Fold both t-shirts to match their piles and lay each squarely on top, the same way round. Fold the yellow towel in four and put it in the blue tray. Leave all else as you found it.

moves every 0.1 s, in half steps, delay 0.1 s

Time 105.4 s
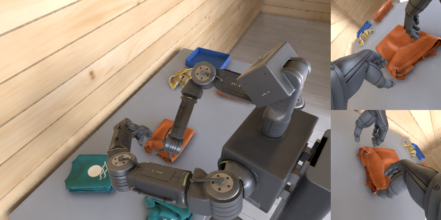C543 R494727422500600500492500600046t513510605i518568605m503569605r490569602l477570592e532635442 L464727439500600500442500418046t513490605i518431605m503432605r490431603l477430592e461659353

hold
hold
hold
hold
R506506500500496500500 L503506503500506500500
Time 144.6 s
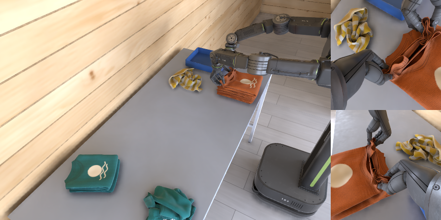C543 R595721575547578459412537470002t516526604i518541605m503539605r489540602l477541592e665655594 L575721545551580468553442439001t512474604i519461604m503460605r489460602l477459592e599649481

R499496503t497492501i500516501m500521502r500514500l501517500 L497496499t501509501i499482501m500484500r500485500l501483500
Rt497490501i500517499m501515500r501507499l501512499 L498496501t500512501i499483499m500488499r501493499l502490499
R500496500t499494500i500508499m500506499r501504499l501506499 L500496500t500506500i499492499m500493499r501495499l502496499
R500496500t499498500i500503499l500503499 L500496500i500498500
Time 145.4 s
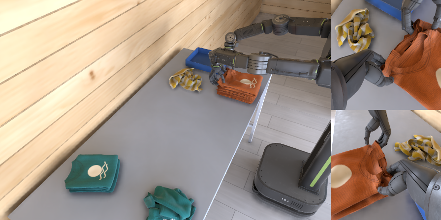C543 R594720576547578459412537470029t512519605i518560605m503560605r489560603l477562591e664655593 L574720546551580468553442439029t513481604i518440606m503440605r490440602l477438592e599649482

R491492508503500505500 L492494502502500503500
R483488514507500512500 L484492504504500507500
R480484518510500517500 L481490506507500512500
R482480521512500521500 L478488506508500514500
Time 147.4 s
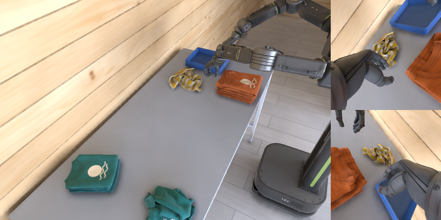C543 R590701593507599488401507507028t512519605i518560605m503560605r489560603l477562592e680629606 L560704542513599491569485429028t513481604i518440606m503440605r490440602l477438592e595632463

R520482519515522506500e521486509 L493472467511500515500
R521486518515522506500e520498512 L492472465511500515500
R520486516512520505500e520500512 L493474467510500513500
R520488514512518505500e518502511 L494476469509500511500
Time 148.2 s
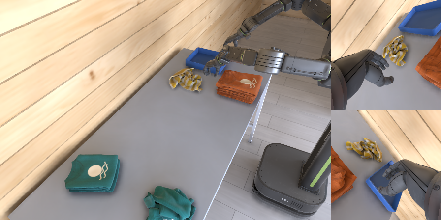C543 R595697599500600500404500526028t512519605i518560605m503560605r489560603l477562592e687626609 L557697534500600500570500429028t513481604i518440606m503440605r490440602l477438592e595626450

hold
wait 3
R503496496 L504498500
hold
hold
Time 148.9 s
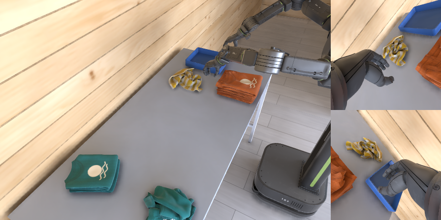C543 R595698599500600500404500526028t512519605i518560605m503560605r489560603l477562592e687626609 L557697534500600500570500429028t513481604i518440606m503440605r490440602l477438592e595626450

hold
hold
B500501500
B500505500
B500510500
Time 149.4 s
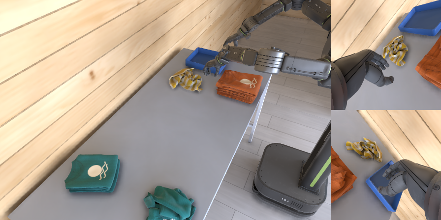C543 R595697599500600500404500526028t512519605i518560605m503560605r489560603l477562592e687625609 L557697534500600500570500429028t513481604i518440606m503440605r490440602l477438592e595626450

B501515500
B501520500
B501525499
B501531499
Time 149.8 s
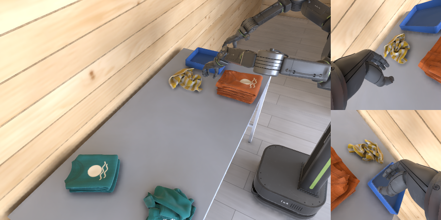C543 R592697594500600500404500526028t512519605i518560605m503560605r489560603l477562592e683625604 L554697529500600500570500429028t513481604i518440606m503440605r490440602l477438592e592626445

B502535500
B502540500
L500500496 B502544500
B502549499
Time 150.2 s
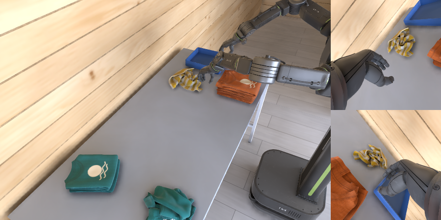C543 R585697582500600500404500526028t512519605i518560605m503560605r489560603l477562592e676625592 L546697517500600500570500429028t513481604i518440606m503440605r490440602l477438592e584626433

B503552499
B503556499
B503559500
B502562499
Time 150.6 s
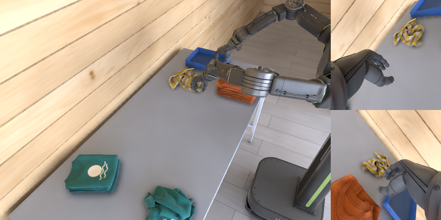C543 R573697564500600500404500527028t512519605i518560605m503560605r489560603l477562592e665625573 L535697499500600500570500428028t513481604i518440606m503440605r490440602l477438592e572626414

B503565499
B503568499
B503570500
B503571499
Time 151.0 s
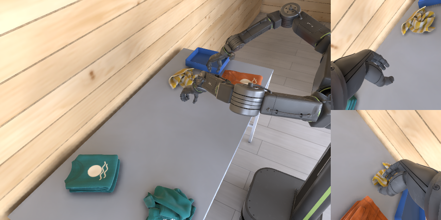C543 R559697541500600500404500527028t512519605i518560605m503560605r489560603l477562592e650625550 L520697476500600500570500428028t513481604i518440606m503440605r490440602l477438592e557626391

B503572499
B503574499
B503574499
B504574499
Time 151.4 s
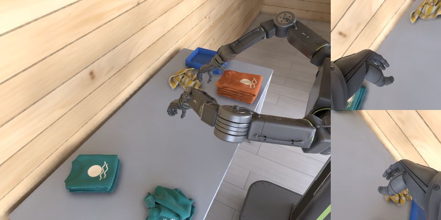C543 R543697515500600500404500527028t512519605i518560605m503560605r489560603l477562592e634625524 L504697450500600500569500428028t513481604i518440606m503440605r490440602l477438592e541626366

B504574500
B503574499
R502500499 B503573499
B503571499
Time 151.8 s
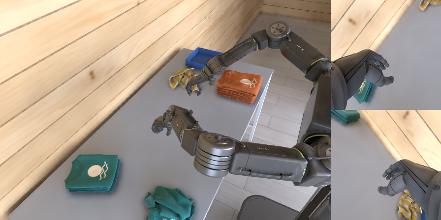C543 R526697488500600500404500527028t512519605i518560605m503560605r489560603l477562592e618625498 L487697424501600500569500428028t513481604i518440606m503440605r490440602l477438592e524626339

B503569499
B503567499
B503565500
B503563500
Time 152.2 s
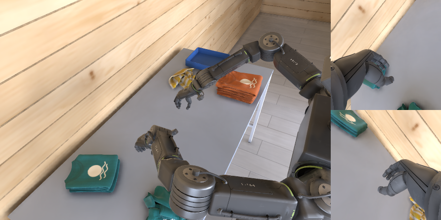C543 R510697464500600500404500528028t512519605i518560605m503560605r489560603l477562592e602626473 L471697399500600500569500428028t513481604i518440606m503440605r490440602l477438592e508626315

B503559499
B503556499
B502552499
B502548499
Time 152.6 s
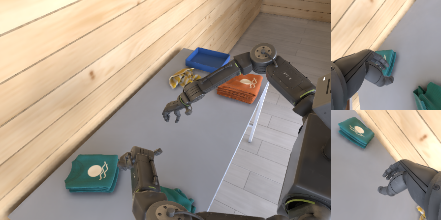C543 R496697442500600500404500528028t512519605i518560605m503560605r489560603l477562592e588626451 L457697378501600500569500428028t513481604i518440606m503440605r490440602l477438592e494626293

B502544500
B502540500
B502535500
B501530499
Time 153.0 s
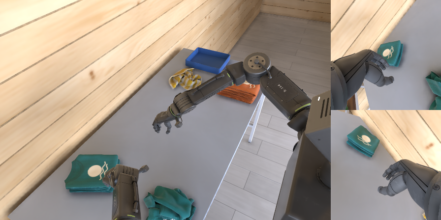C543 R486697426500600500404500528028t512519605i518560605m503560605r489560603l477562592e578625435 L447697362501600500569500428028t513481604i518440606m503440605r490440602l477438592e483626277

B501525499
B501520500
B501515500
B500510500
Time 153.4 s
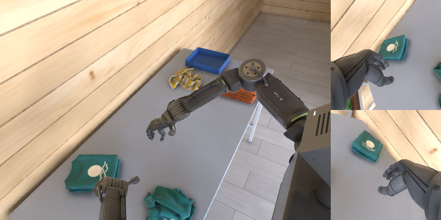C543 R480697417500600500404500528028t512519605i518560605m503560605r489560603l477562592e572625426 L441697353500600500569500427028t513481604i518440606m503440605r490440602l477438592e477626268

hold
hold
hold
hold
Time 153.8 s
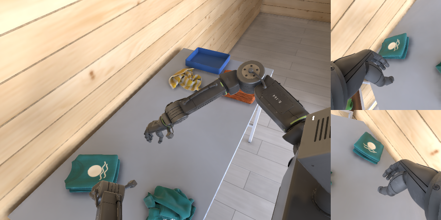C543 R479697415500600500404500528028t512519605i518560605m503560605r489560603l477562592e571626424 L440697351501600500569500427028t513481604i518440606m503440605r490440602l477438592e476626266

hold
hold
R516500491500492500500t500495500i500505500m500504500r500505500l500504500e512512509 L511500487500508500500t500505501i500495500m500495501r500495500l500495500
R530502487500486500500t500494500i500506500m500506500r500506500l500506500e526520517 L521500476500516500500t500506501i500494500m500494501r500494500l500494500
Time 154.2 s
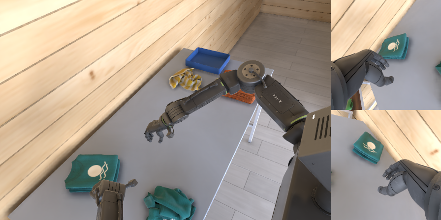C543 R479697415500600500404500528028t512519605i518560605m503560605r489560603l477562592e571626424 L440697351500600500569500427028t513481604i518440606m503440605r490440602l477438592e476626266

R545504483500478500500l500505500e539522523 L532502467500524500500t500505500m500495500e499514454
R551506477500474500500i500502500e543516521 L536504463500528500500e498524445
R554510473500470500500e543510519 L540510461500532500500
R556514469500468500500e542510517 L541514460500534500500
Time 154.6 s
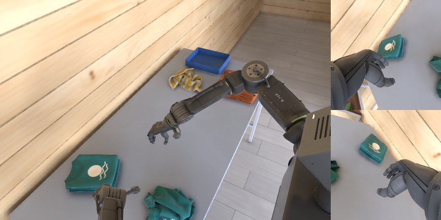C543 R485698413500600500402500518039t512513605i518565605m503566605r489566603l477568592e577628427 L444698347500600500561500420039t513486604i518435606m503435605r490434602l477432592e476627260

R558518468500466500500e541508515 L541516460500534500500
R559518466500466500500e538508513 L545518462500536500500
R558522461500464500500e539522514 L546522464500538500500
R556524458499464498500e536530514 L547524465500538500500
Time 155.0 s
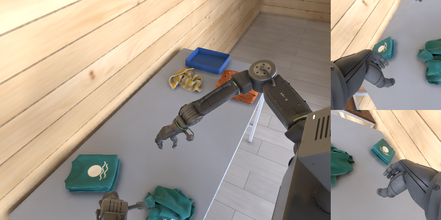C543 R493701408499600500400499500040t512513605i518565605m503566605r489566603l477568592e584629430 L450700341500600500544500410040t513487604i518434606m503434605r490434602l477432592e477630251

R553526455499464498500 L545526466500538500500
R551528452499464498500 L546528468499538498500
R547530449500464500500 L547530473501540497500
R545532446500464500500 L546532475501538497500
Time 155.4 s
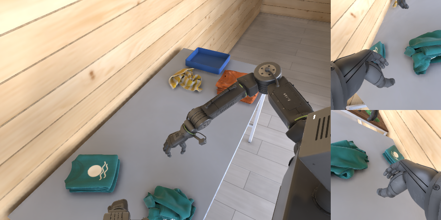C543 R502705402500600500402500480040t512513605i518565605m503566605r489566603l477568592e590633432 L457705336499600500524500403040t513487604i518434606m503434605r490434602l477432592e478633245

R543536447500464500500 L547536482500538500500
R541538448499466498500 L547538486500536500500
R538540450499468498500 L546540492500534500500
R534538452500470500500e499530503 L545542494500532500500
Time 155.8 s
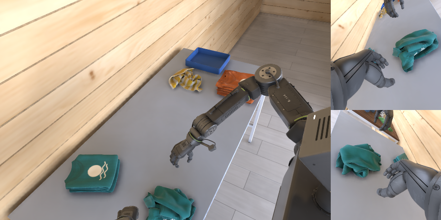C543 R509711393500600501408500461040t512513605i518565605m503566605r489566603l477568592e591636432 L464710332500600500503500400040t513487604i518434606m503434605r490434602l477432592e478638242

R534538455500472500500 L543540498500530500500
R530534459500476500500 L539536500500526500500
R521524472498482501500 L528524500500518500500
hold
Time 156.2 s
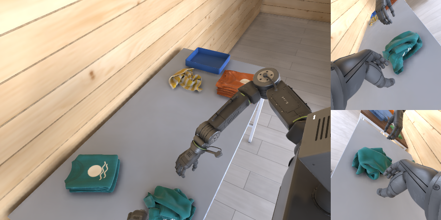C543 R514717386500600501415500447040t512513605i518565605m503566605r489566603l477568592e591640433 L471717332500600500486500401040t513487604i518434606m503434605r490434602l477432592e478642243

L508504498
hold
hold
hold
